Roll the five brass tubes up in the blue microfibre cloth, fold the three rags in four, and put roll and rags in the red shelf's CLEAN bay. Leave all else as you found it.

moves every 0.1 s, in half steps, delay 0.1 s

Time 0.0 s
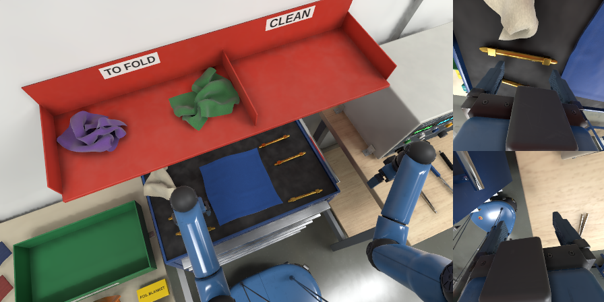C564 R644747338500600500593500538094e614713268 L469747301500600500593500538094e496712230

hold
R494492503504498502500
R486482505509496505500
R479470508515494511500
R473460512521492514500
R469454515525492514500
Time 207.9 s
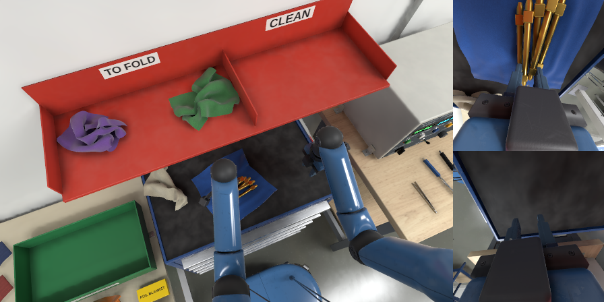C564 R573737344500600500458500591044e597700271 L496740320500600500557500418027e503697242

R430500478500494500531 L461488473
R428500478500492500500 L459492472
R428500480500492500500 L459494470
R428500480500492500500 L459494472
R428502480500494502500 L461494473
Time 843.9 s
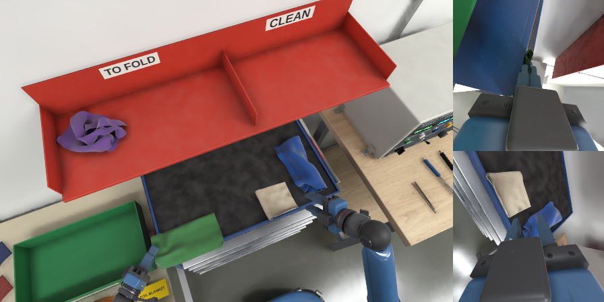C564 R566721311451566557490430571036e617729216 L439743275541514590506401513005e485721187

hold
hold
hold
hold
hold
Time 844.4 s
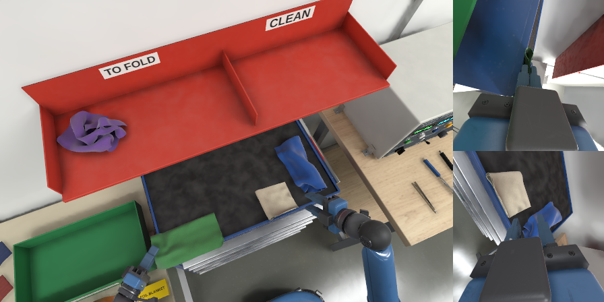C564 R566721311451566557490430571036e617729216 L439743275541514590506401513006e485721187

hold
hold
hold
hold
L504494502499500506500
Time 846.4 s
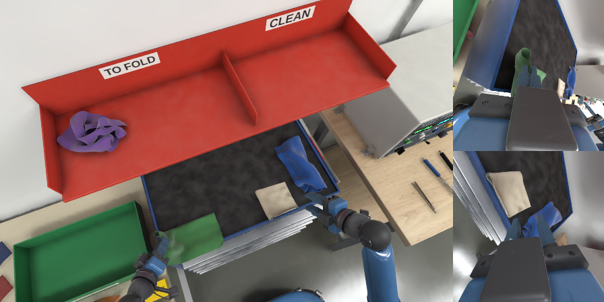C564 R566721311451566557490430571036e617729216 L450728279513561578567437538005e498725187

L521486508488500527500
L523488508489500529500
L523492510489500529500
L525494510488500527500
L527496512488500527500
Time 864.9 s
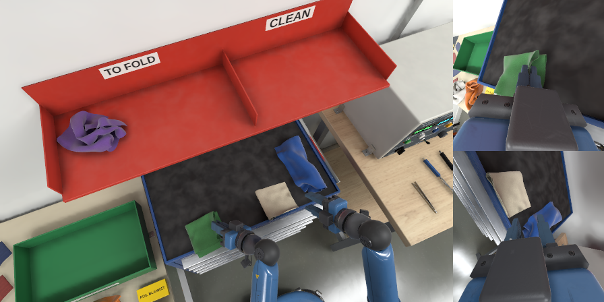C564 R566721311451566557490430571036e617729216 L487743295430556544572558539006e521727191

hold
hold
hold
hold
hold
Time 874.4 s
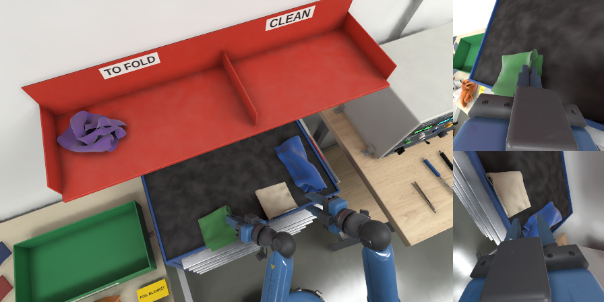C564 R566721311451566557490430571036e617729216 L500743301430556545571557540005e525725197

L515500507
L508500503
hold
hold
hold
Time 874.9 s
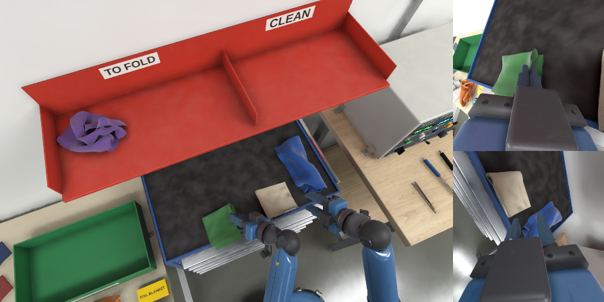C564 R566721311451566557490430571036e617729216 L503743302430556545571557540006e526724199

hold
hold
hold
hold
hold
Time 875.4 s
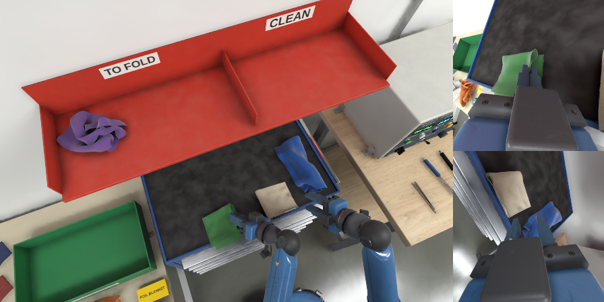C564 R566721311451566557490430571036e617729216 L503743302430556545571557540006e526724199

hold
hold
hold
hold
hold
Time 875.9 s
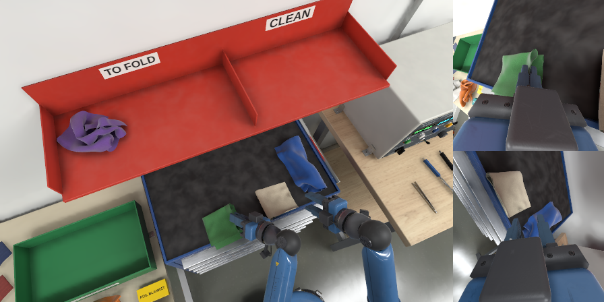C564 R566721311451566557490430571036e617729216 L503743302430556545571557540005e526724199

hold
hold
hold
hold
hold
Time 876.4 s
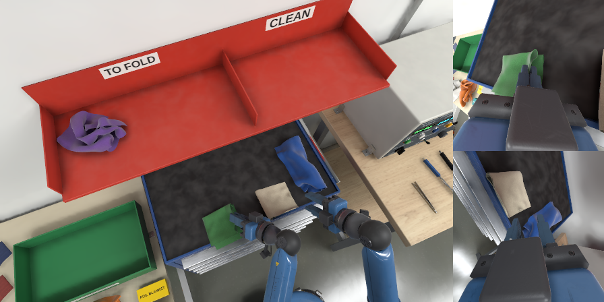C564 R566721311451566557490430571036e617729216 L503743302430556545571557540005e526724199

hold
hold
hold
hold
hold
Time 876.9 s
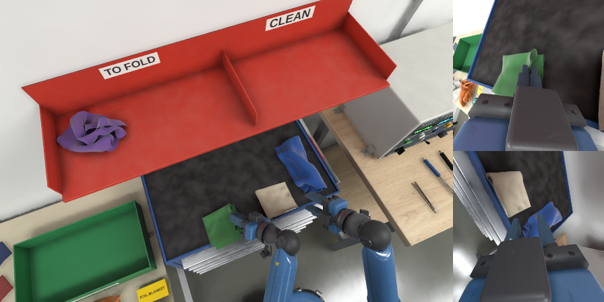C564 R566721311451566557490430571036e617729216 L503743302430556545571557540005e526724199

hold
hold
hold
hold
hold
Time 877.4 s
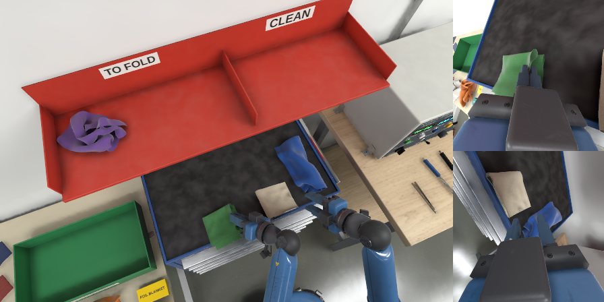C564 R566721311451566557490430571036e617729216 L503743302430556545571557540005e526724199

hold
hold
hold
hold
hold
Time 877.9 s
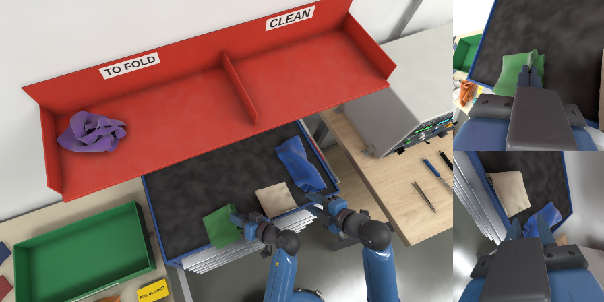C564 R566721311451566557490430571036e617729216 L503743302430556545571557540006e526724199

hold
hold
hold
hold
hold
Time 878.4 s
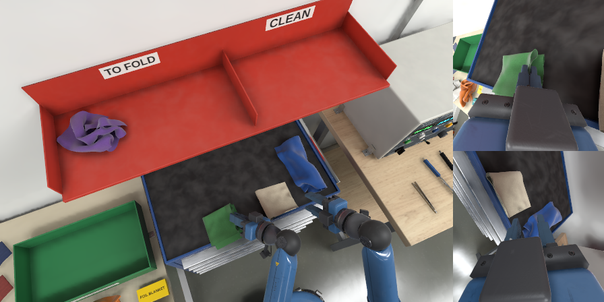C564 R566721311451566557490430571036e617729216 L503743302430556545571557540006e526724199

hold
hold
hold
hold
hold
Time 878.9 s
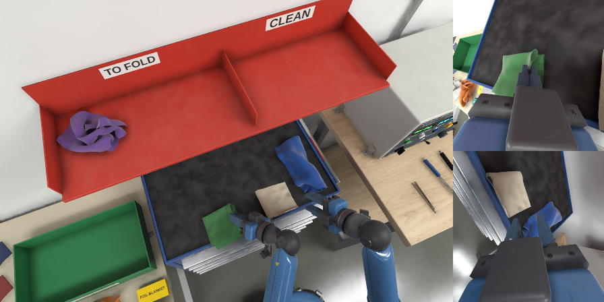C564 R566721311451566557490430571036e617729216 L503743302430556545571557540005e526724199

hold
hold
hold
hold
hold
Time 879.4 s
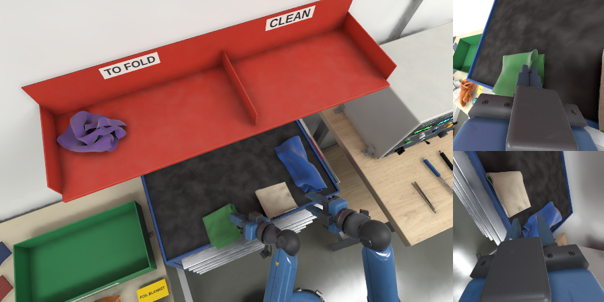C564 R566721311451566557490430571036e617729216 L503743302430556545571557540006e526724199

hold
hold
hold
hold
hold
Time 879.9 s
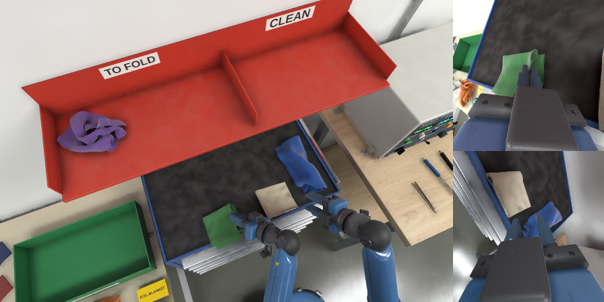C564 R566721311451566557490430571036e617729216 L503743302430556545571557540006e526724199

hold
hold
hold
hold
hold
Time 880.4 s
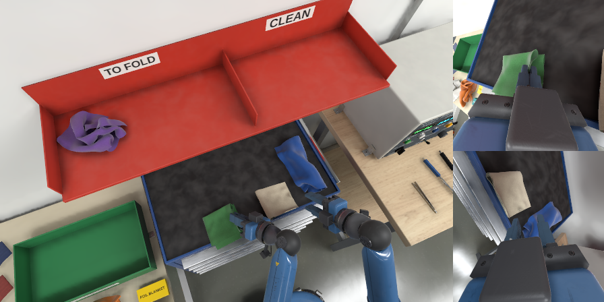C564 R566721311451566557490430571036e617729216 L503743302430556545571557540006e526724199

hold
hold
hold
hold
hold
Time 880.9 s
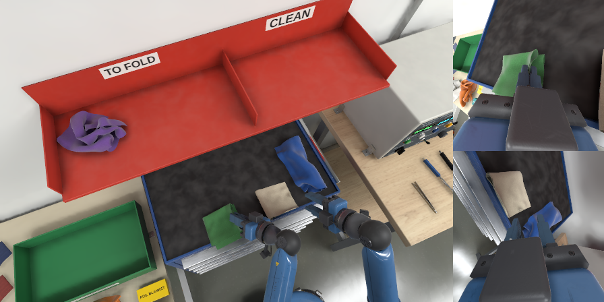C564 R566721311451566557490430571036e617729216 L503743302430556545571557540005e526724199

hold
hold
hold
L506500503
L513500507
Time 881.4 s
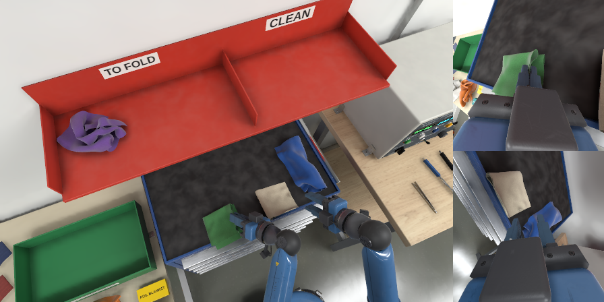C564 R566721311451566557490430571036e617729216 L503743302430556545571557540005e526724199

L521500508
L525498512498500498500
L525498514
L527500512
L527500512
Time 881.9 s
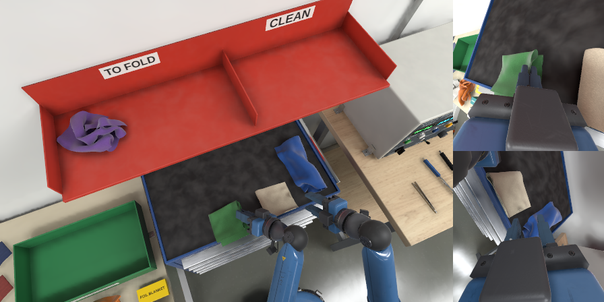C564 R566721311451566557490430571036e617729216 L509743305430557544572557540006e529723203

L525500512
L527498512
L527498512
L521500510
L515500509
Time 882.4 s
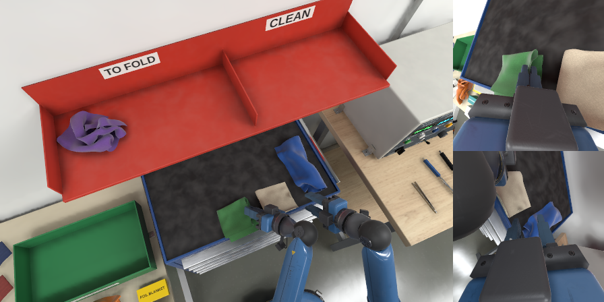C564 R566721311451566557490430571036e617729216 L517743309430557544572557540005e532720207

L508500503
hold
hold
hold
hold
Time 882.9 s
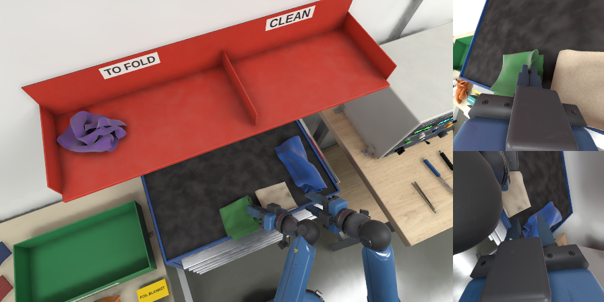C564 R566721311451566557490430571036e617729216 L518743309431557544572557539006e533720208

hold
L500500500500500500514
L500500500500500500512
hold
hold
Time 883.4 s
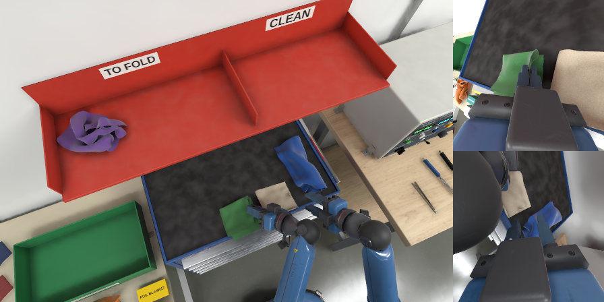C564 R566721311451566557490431571036e617729216 L518743309431557544572557539006e533720208

hold
hold
hold
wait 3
R510498503 L506496497
R523494508 L512492497
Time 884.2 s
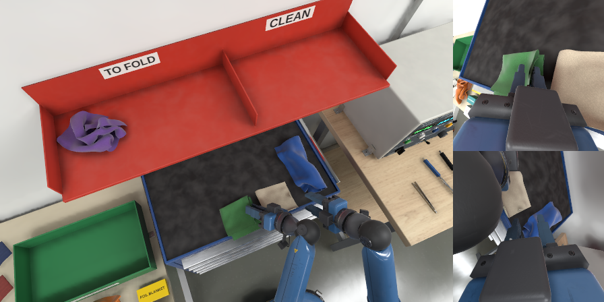C564 R566721311451566557490431571036e617729216 L518743309431557544572557539017e533720208

R535492513 L520488498
R544492518 L524486498
R544492518 L528482494
R540492517 L529478489
R537490515 L529470487
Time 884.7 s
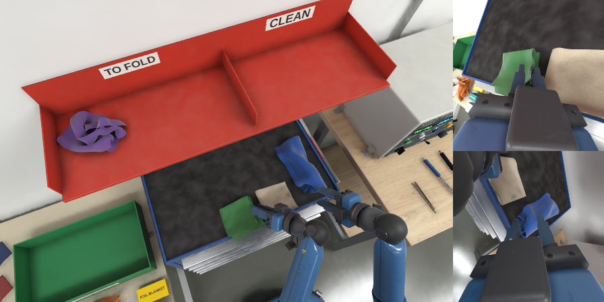C564 R576719315451566557490431571036e618729219 L525739308431557544572557539017e535719209

R535492513 L529466487
R529494511 L525472488
R521494508 L519478490
R510496505
L502496500
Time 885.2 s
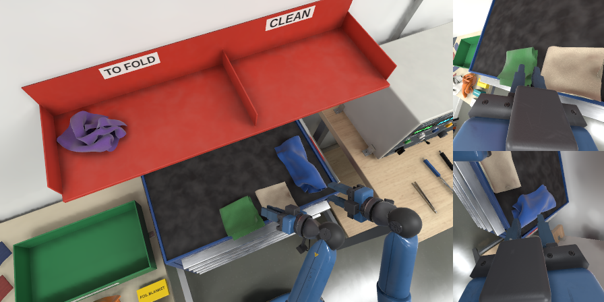C564 R584717318451566557490431571036e618728222 L531732305431557544572557539017e538718209

hold
hold
L488488495500504496523
L473472490499508492500
L458460484501512488500
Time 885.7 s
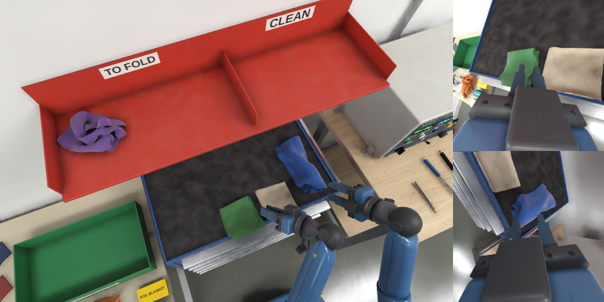C564 R584717319451566557490431571036e618728222 L529730305433558546574556538017e538719209

L448452481501516486500
L444446483499518490500
L442446485499518494500
L443446487500518496500
L443446489500520496500
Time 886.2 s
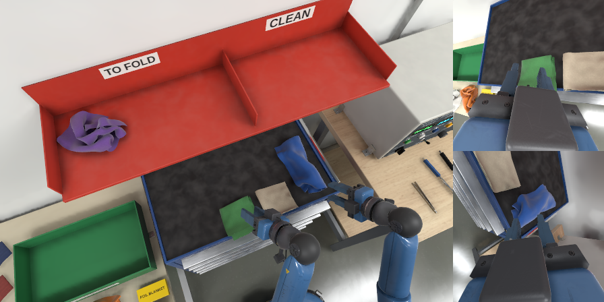C564 R584717318451566557490430571036e618728222 L515716300447564555584548525040e529722203

L443446489500520500500
L441444491502520504500
L439444493503520508500
L437444494501520510500
L439444495501520512500
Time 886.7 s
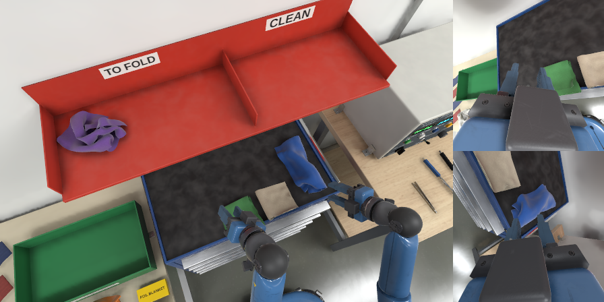C564 R584717318451566557490430571036e618728222 L498701297458563565586550508040e522723204

L440446497501520514500
L438446500501520516500
L436444502502520518500
L436444504502520520500
L436446504500520520500
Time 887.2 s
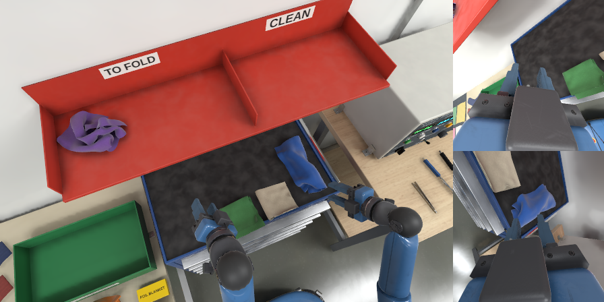C564 R584717318451566557490430571036e618728222 L481685297463556574578563491040e512720210

L436446506498520522500
L436446508498520524500
L437446510498520524500
L437448510496520522500
L437448510496518522500
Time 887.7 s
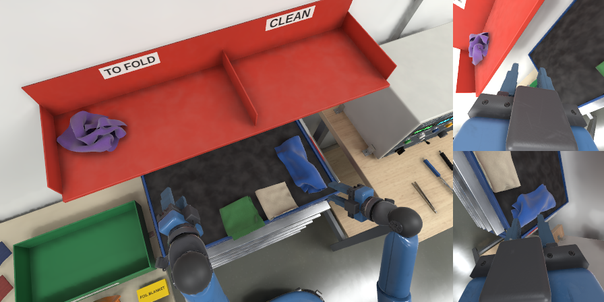C564 R584717318451566557490430571036e618728222 L463670299467550580559577476040e499713218

L437450512496520522500
L439450513494520523500
L439450513494520523500
L437450516492522523500
L439452515492522521500
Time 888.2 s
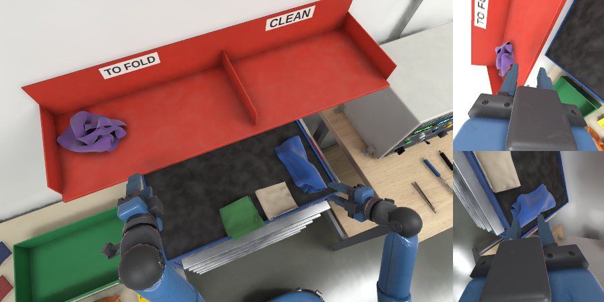C564 R584717318451566557490430571036e618728222 L445657303472548583535586462040e483701225

L451460512493518515500
L465472509495512510500
L480484506499506506500
hold
hold
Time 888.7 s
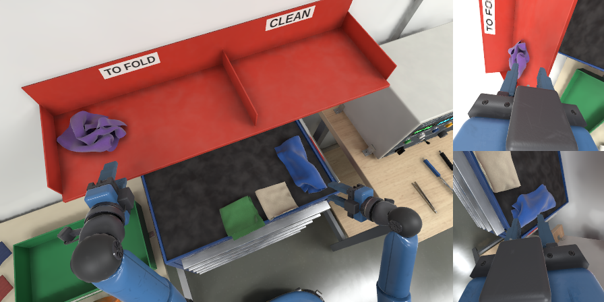C564 R584717318451566557490431571036e618728222 L435649306478550584520586454040e472690228

hold
hold
hold
L503502512498498502500
L506506526
L510508539498496502500
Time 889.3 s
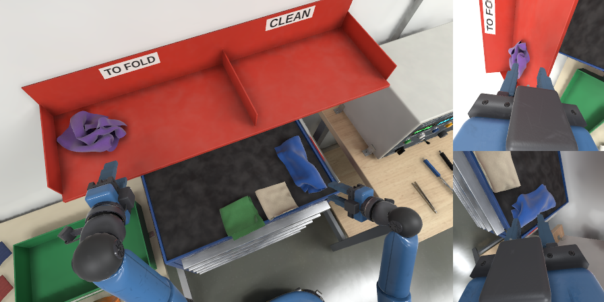C564 R584717318451566557490430571036e618728222 L435649307476550583520586454040e473690229

L510510547496494502500
L511512551496494502500
L510510549496494504500
L510510547496494504500
L510510547498494502500
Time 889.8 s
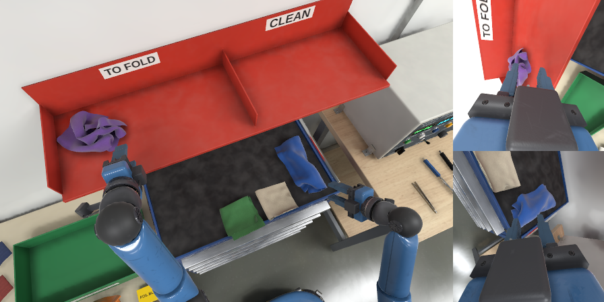C564 R584717319451566557490431571036e618728222 L438652320472552580520585452040e479688235

L508508541498496502500
L507506530498496502500
L503504514
hold
hold
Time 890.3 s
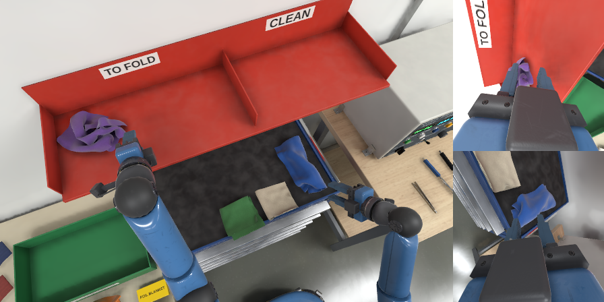C564 R584717319451566557490431571036e618728222 L440654330467553578520585451040e483685239

L500498498
hold
L500498500502498498493
L498498502503492494500
L496498504505486488500
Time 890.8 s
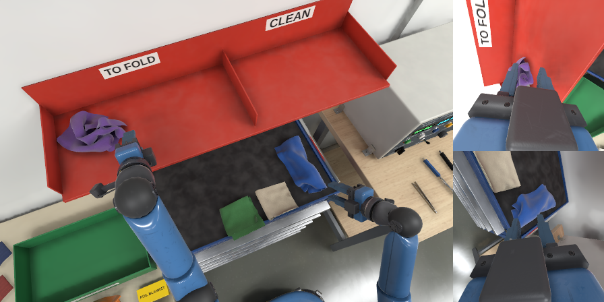C564 R584717318451566557490431571036e618728222 L440654329467553578521585452040e483685239

L496496504507482483500
L496496504506480481493
L496498504506478481500
L494498505508478481500
L494498505508478481500
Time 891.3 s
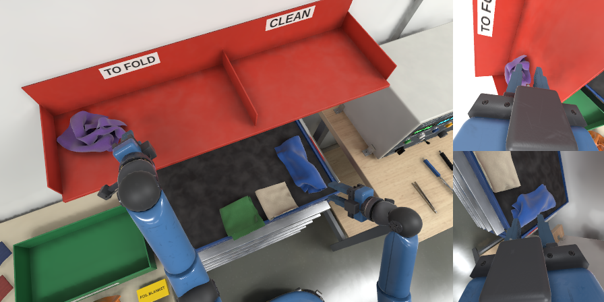C564 R584717318451566557490430571036e618728222 L439654331462554575541583462026e484683241

L496498504508478481500
L496498504509478483500
L494498505509478483500
L494498505511476483500
L496500504511476483500
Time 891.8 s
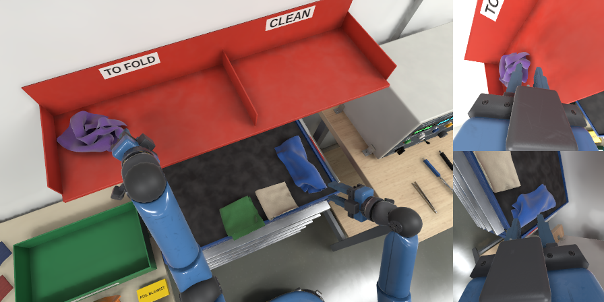C564 R584717318451566557490431571036e618728222 L437653332456555571562576480026e485681243

L496500504509478483500
L494500505509478483500
L494500505511478483500
L494500505511476483500
L494500505511476485500
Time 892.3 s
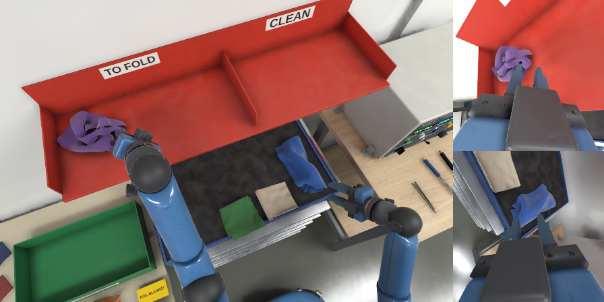C564 R584717318451566557490431571036e618728222 L436653334450556566576565502026e487679245

L496500504511478485500
L496502504511478485500
L496502504511476485500
L494502505511476485500
L494502505511476487500
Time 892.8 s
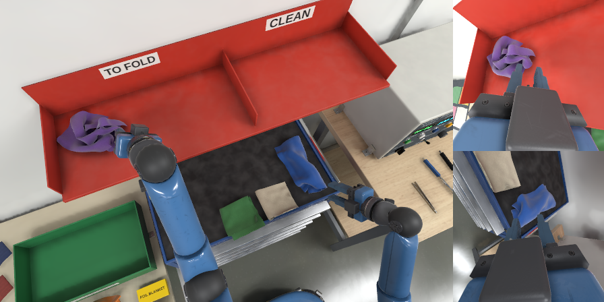C564 R584717318451566557490431571036e618728222 L434654335444558560581552527026e489676247

L494504505511476487500
L497504506511476487500
L497504506511476487500
L494504505511476487500
L494504505511474489500
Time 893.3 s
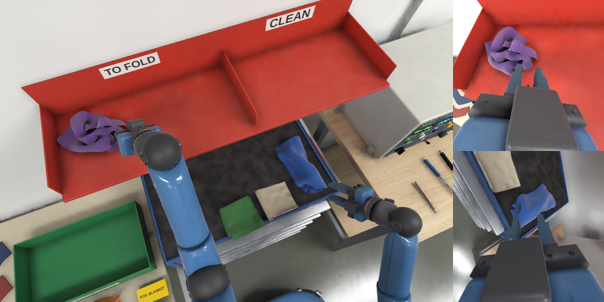C564 R584717318451566557490431571036e618728222 L433655337439559552578537550026e490672249

L494504505511474489500
L494506505511476489500
L494506505511474489500
L494506505509472489500
L497508506509474491500
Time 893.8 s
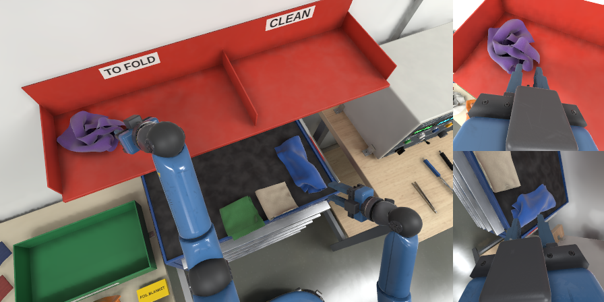C564 R584717318451566557490431571036e618728222 L431657338433561542566522572026e491667252

L497508506509474491500
L494506505507476491500
L496504502505480493500
L498504500504488498500
hold
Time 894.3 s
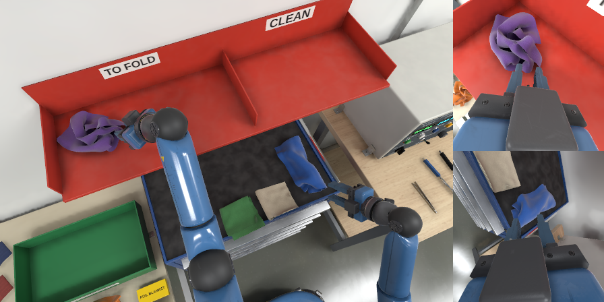C564 R584717318451566557490431571036e618728222 L430659340430564531548511587026e492659255

hold
L500498500500500500500
hold
hold
L498502504500500498506
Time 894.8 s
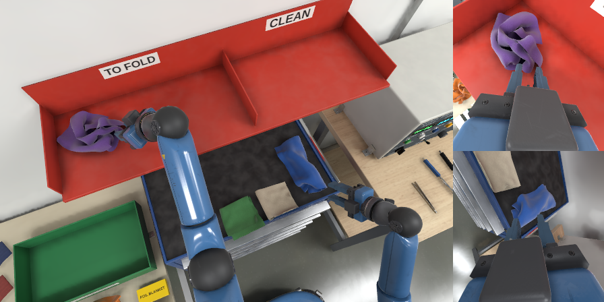C564 R584717318451566557490431571036e618728222 L429659340429564530547511588026e493658255

L497504506
L493506509
L491508511
L489508511500500500506
L487506509500500500497
